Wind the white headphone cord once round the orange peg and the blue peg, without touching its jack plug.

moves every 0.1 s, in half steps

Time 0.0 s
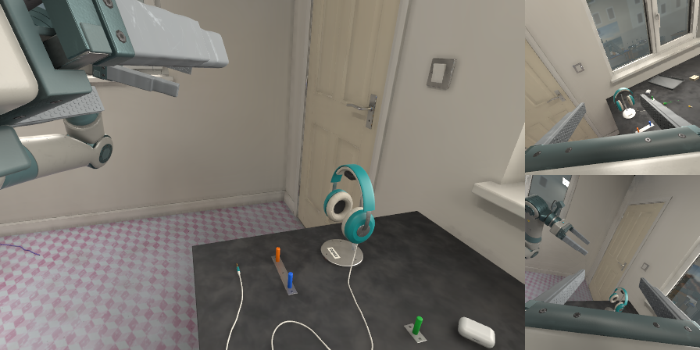C524 R476505318528507596591468475128e489570218 L462514403595529508502520402128e379564440

R497498497 L497498497500500500496
L506508502
L518524512499498502493
L541548525497494503500
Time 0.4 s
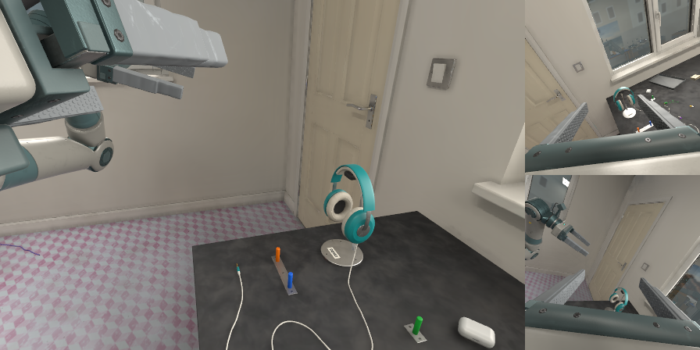C524 R476505318528507596591468475128e489570219 L464517404595530509503520402117e379566440

L560570538493488505492
L573588541491484508500
L578596537490480510492
L580600526488478511500
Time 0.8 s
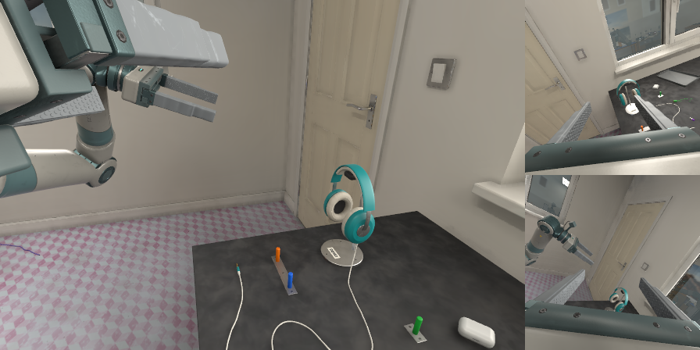C524 R476505318528507596591468475128e489570219 L477532411592535516511515402101e380576437

L578602514487474513491
L573604502484472513500
L566604489483470515500
L556604476482468516492
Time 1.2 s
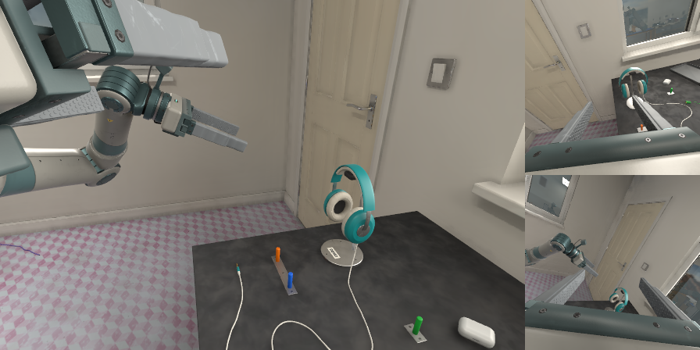C524 R476505318528507596591468475128e489570219 L490551412585545527527507404084e383576436

L546602465481466518500
L535600454481466518493
L522600444481466518500e606520467
L509596435481466518492e599506469
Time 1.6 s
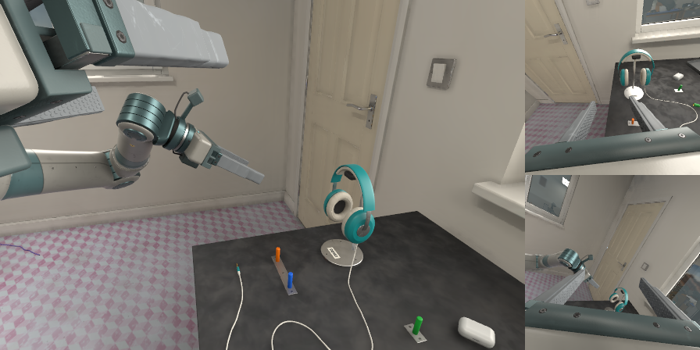C524 R476505318528507596591468475128e489570219 L496567406575556536543500410077e399577433

L493592433479464519500e591492473
L483586432479466519494e583480477
L478576438481470518500e566454489
L476568444483472517493e556426501
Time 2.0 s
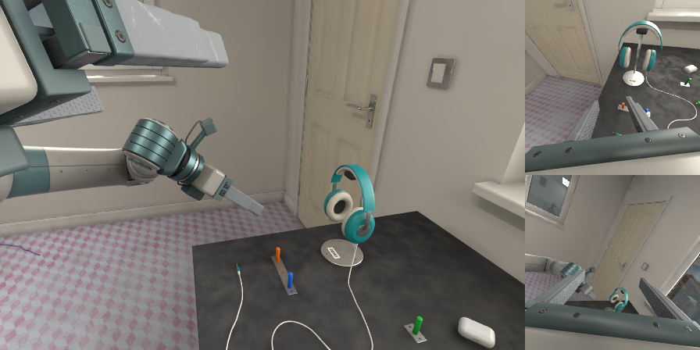C524 R476505318528507596591468475128e489570219 L494584393558569543563495423056e414573430

L477566448482470516500e557414500
L483570445481468518494e566418492
L491572441479466519500e575442473
L496568438478464521494e579462463
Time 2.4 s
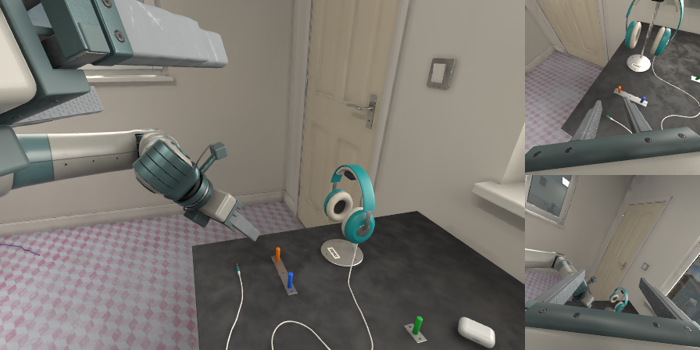C524 R476505318528507596591468475128e489570219 L492596384542579545578495437044e425560429

L497564436478464521500e576480456
L497560433478464521496e572492452
L496554435479468519500e562494455
L496544441482472516500e551490462
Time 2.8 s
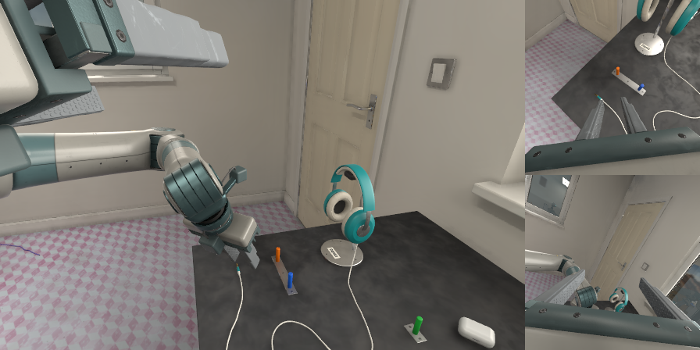C524 R476505318528507596591468475128e489570219 L492606374525587542588497453040e438557421

L495532452486478512500e538486472
L495522462490482510500e529488480
L494512475492488507500e517490488
hold
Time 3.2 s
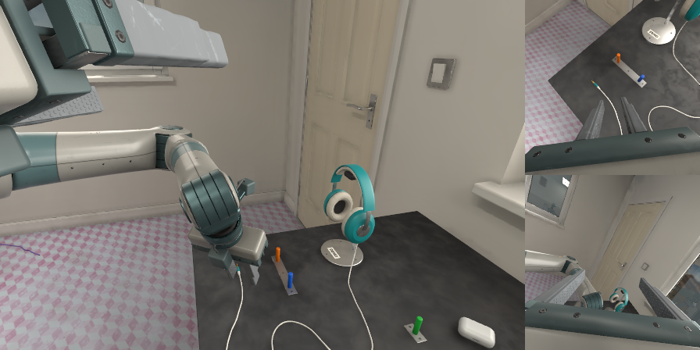C524 R476505318528507596591468475128e489570219 L492611367514591538594500465040e444555417

L497500495
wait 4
L498496496
hold
hold
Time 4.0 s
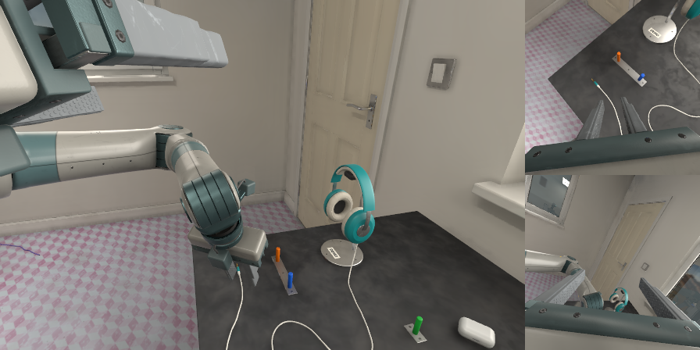C524 R476505318528507596591468475128e489570219 L492611367514592537594500465040e444555417

hold
L497520497500504500500e497498503
L497542497500508500500e496496505
L497552497500508500500e496496505
L497544497500506500500e499498502
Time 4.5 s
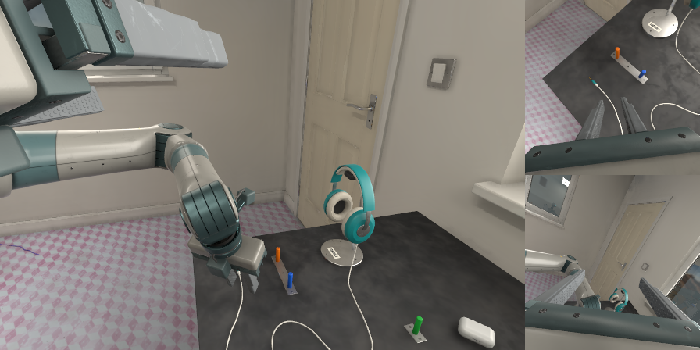C524 R476505318528507596591468475128e489570219 L492617367515592537593500462040e443554417

L498534499e500498500
L498530499500502500500e501500498
L498522499e501500498
L500514497
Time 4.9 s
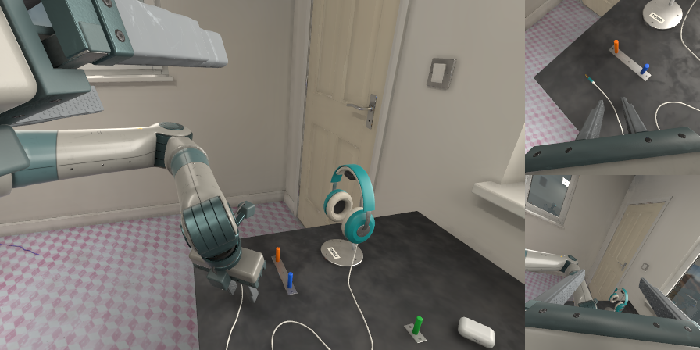C524 R476505318528507596591468475128e489570219 L492623367515592537592500461040e443554417

hold
hold
L497500497
L497500497500500500460
hold
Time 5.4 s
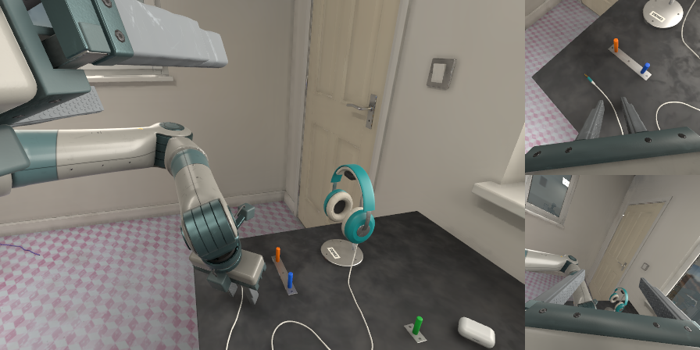C524 R476505318528507596591468475128e489570219 L492623367516592537592500461039e443554417

hold
hold
hold
hold
L498492499
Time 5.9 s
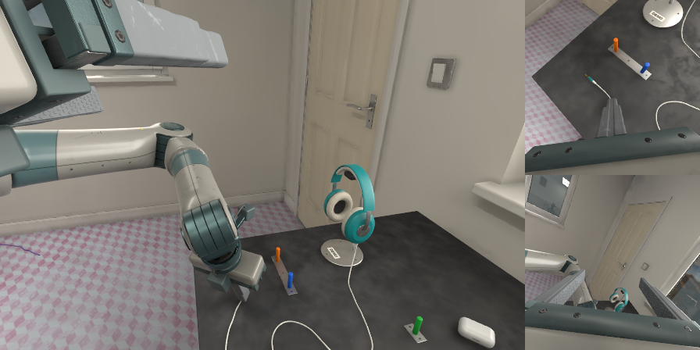C524 R476505318528507596591468475128e489570219 L492623366515592537592500461000e444554417

L498480499
L498470499
L498464499e504474501
L498470499e506474499
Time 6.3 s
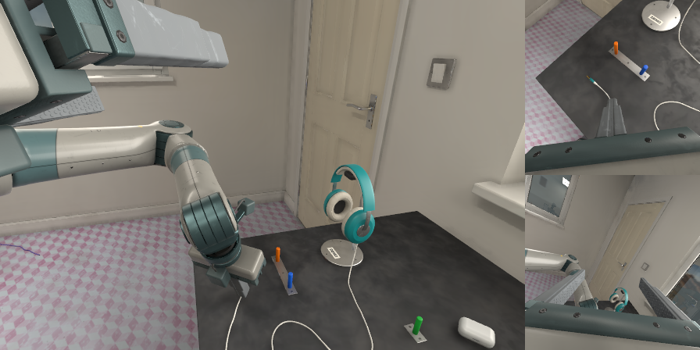C524 R476505318528507596591468475128e489570219 L492620366515592537592500461000e444552417

L498480499e504476501
Le503490500
hold
hold
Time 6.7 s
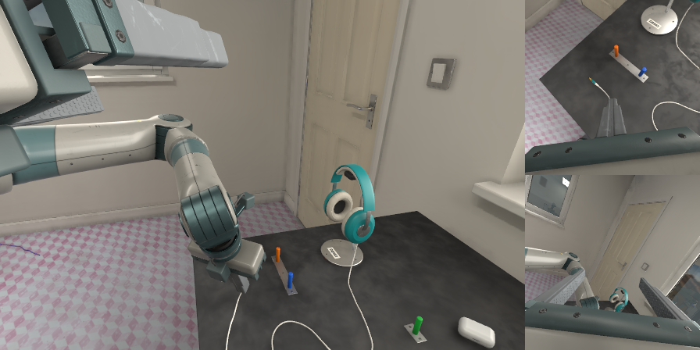C524 R476505318528507596591468475128e489570219 L492618366515592537592500461000e444549418

hold
hold
hold
hold
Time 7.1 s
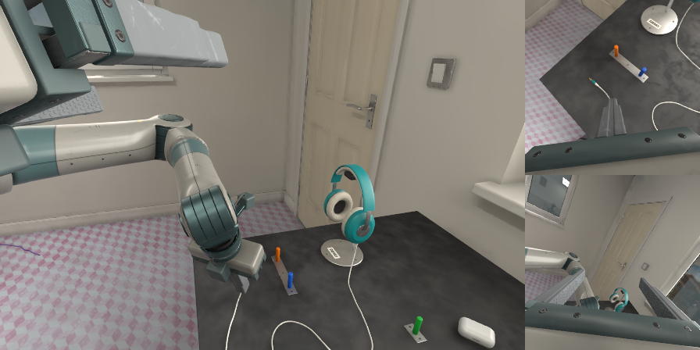C524 R476505318528507596591468475128e489570219 L492618366515592537592500461000e444549417

hold
hold
hold
L513498513501506498500
L528498533501512498500
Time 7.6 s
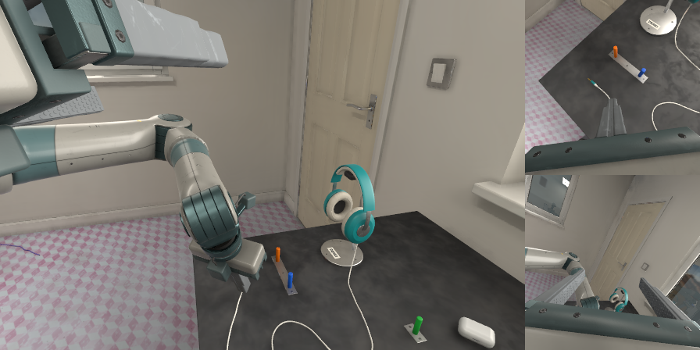C524 R476505318528507596591468475128e489570219 L493618368516592537591500459000e444549418

L538498564501520498500
L539498588501524498500
L526498608501528498500
L515498615501530498500
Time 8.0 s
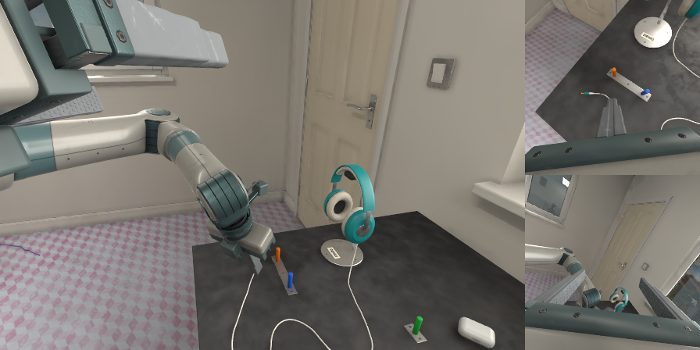C524 R476505318528507596591468475128e489570219 L498618381521591535586500448000e434547425

L513496618501532498500e403482560
L522496616503532497500e417484546
L544496605503530497500e442486530
L565496586503530497500
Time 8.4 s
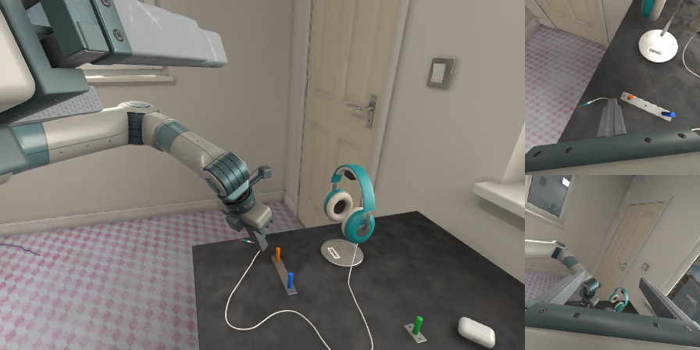C524 R476505318528507596591468475128e489570219 L504618403528591531573500432000e419545434

L589496546503526497500
L601496502503522497500
L600496455503514497500
L590496424
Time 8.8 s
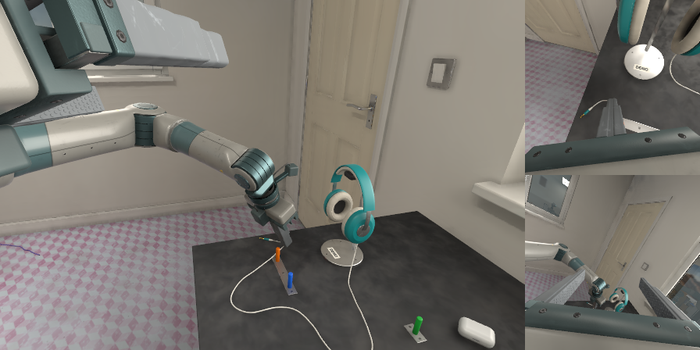C524 R476505318528507596591468475128e489570219 L520618404532590528564501423000e425545431

L569496399e596504439
R497498497 L546496386
L525496379
L512496376
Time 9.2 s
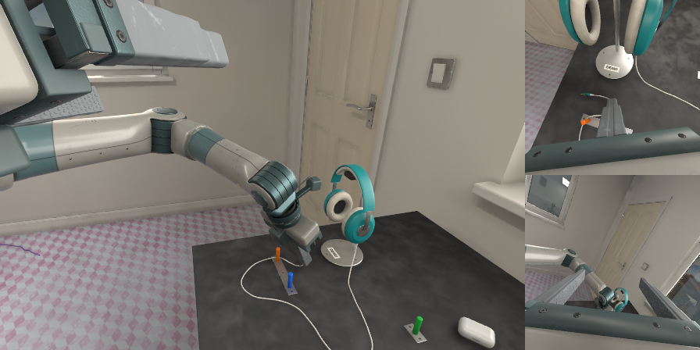C524 R476505318528507596591468475128e489570219 L529618385533590528564501423000e440546421

L500498376
L484498379
L453498395499500502500e536504465
L426498417e515502484
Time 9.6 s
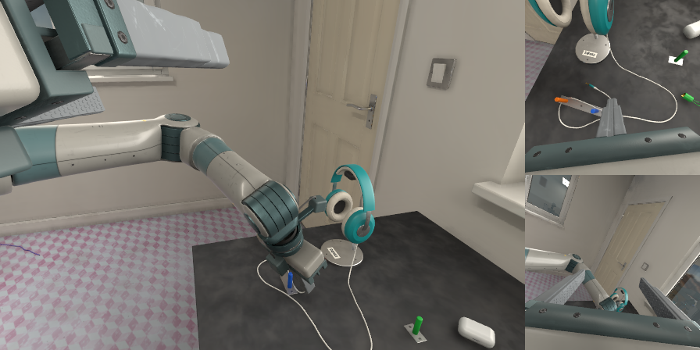C524 R476505318528507596591468475128e489570219 L527618367533590528564500423000e450548413

L400498452497500503500e487502513
L387498484e466504532
L384500520497500503500e443498554
L390500545496500505500e427500562
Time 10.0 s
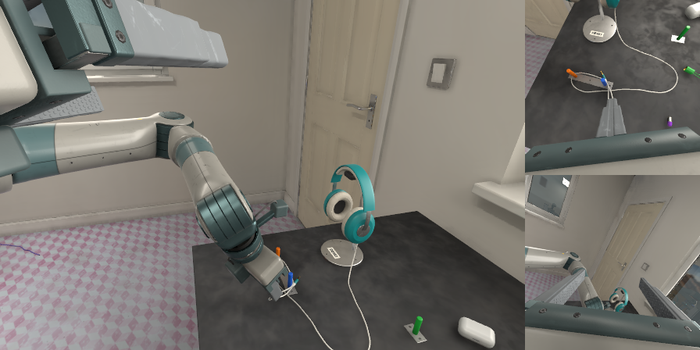C524 R476505318528507596591468475128e489570219 L507618363533591527564500423000e445547417

L396502565e411500569
L403504576e402494570
L414508572
L429508563
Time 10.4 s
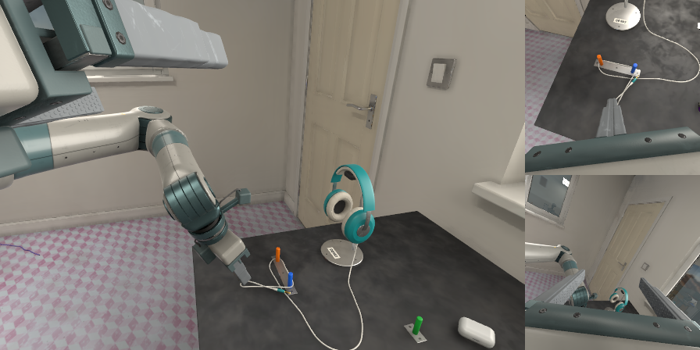C524 R476505318528507596591468475128e489570219 L492619374532591526564500423000e428547429

L448508548500500503500
L461508535
L476504520500500503500
hold
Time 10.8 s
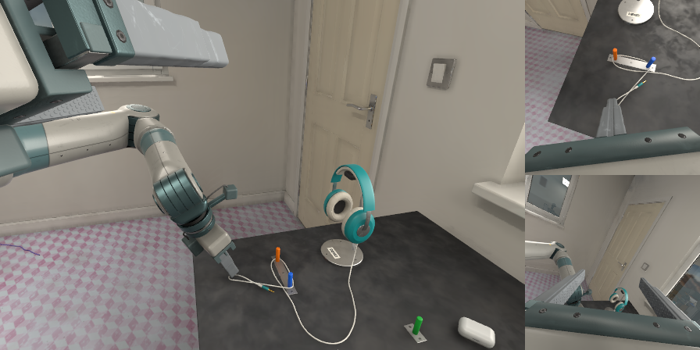C524 R476505318528507596591468475128e489570219 L484620381531592525564500423000e418547434

hold
hold
hold
hold
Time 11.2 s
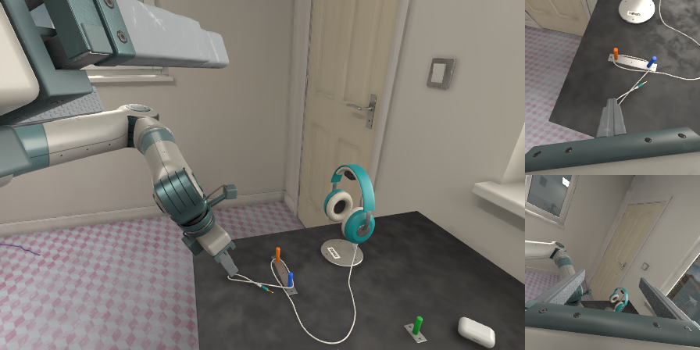C524 R476505318528507596591468475128e489570219 L484620381530592525564500423000e418547434

hold
hold
hold
hold
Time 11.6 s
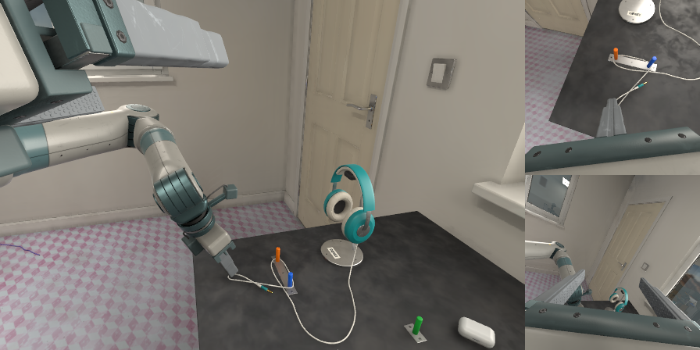C524 R476505318528507596591468475128e489570219 L484620381530592525564500423000e418547434

hold
hold
L498498499500500500520
hold
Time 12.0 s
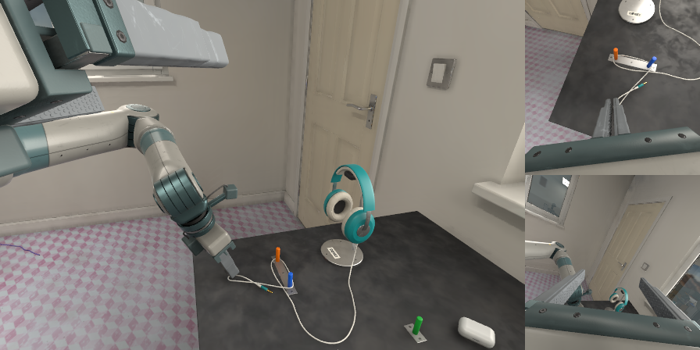C524 R476505318528507596591468475128e489570219 L484620381530592525564500423006e418547434

hold
hold
hold
L498484499
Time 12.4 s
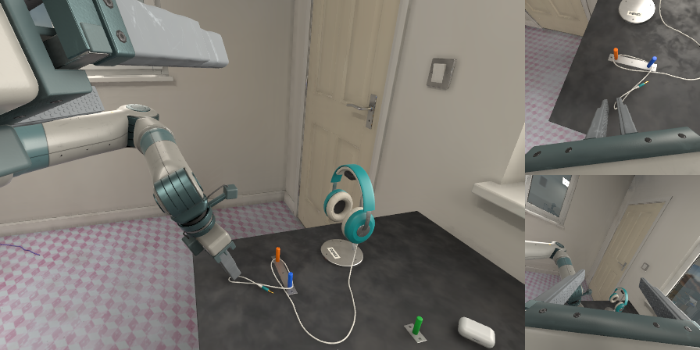C524 R476505318528507596591468475128e489570219 L484620381530592525564500423020e418547434

L497464497500500500518
L494434495
L489406491500500500540
L484388487500500500540e502452501
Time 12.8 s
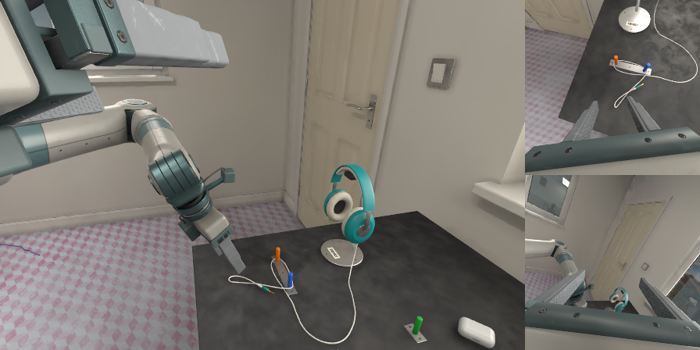C524 R476505318528507596591468475128e489570219 L484611380530592525564500423067e418543435

Re497504497 L480380484500500500523e506446499
L478392482
L480414484
L486442489
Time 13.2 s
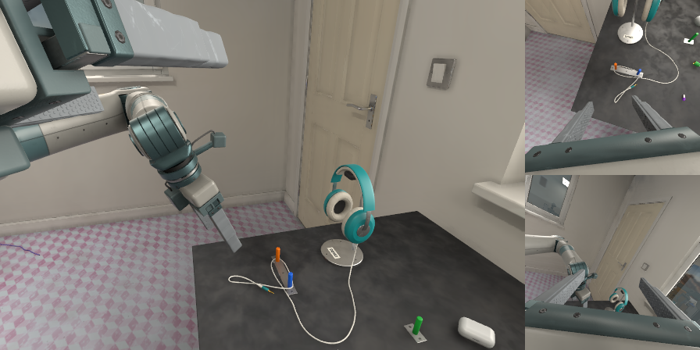C524 R476505318528507596591468475128e489570219 L480591378531592525564500423090e418535434

hold
hold
hold
hold
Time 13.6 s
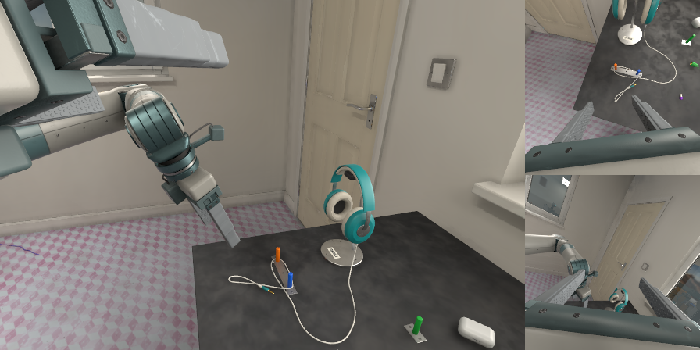C524 R476505318528507596591468475128e489570219 L480589377530592525564500423090e418533434

hold
hold
hold
hold
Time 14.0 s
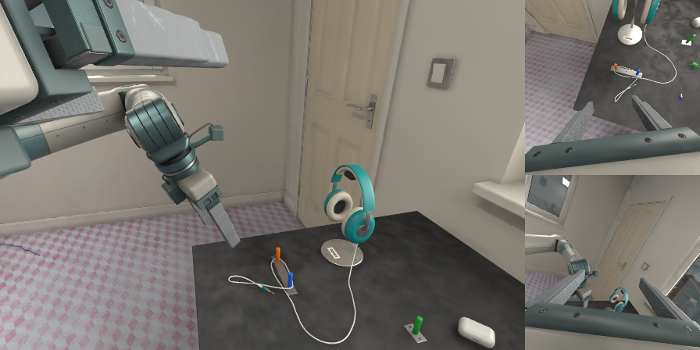C524 R476505318528507596591468475128e489570219 L480589377530592525564500423090e418533434

hold
hold
hold
hold
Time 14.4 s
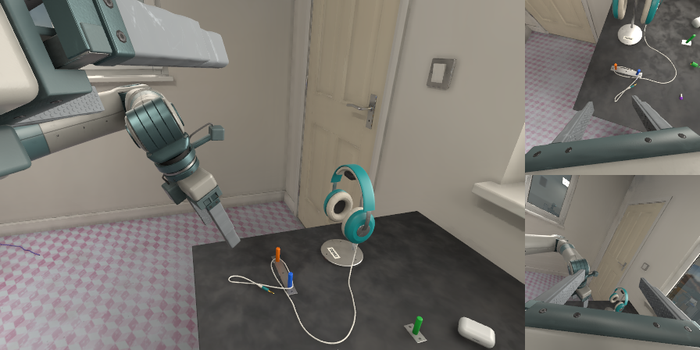C524 R476505318528507596591468475128e489570219 L480589377530592525564500423090e418533434

hold
hold
hold
